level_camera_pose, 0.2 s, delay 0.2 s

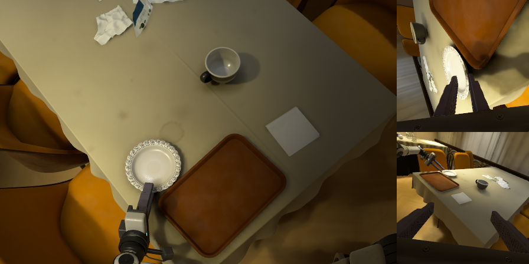R 637 998 441, -92 35 15, 13 -9 99, 128. L -182 1199 329, 8 52 85, -5 85 -52, 23. Camera 1235, -4 92 39, 100 4 0
R659750360408535515513491599128 L455800332508552585495585448023

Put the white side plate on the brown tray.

L455802336508552585495585448023
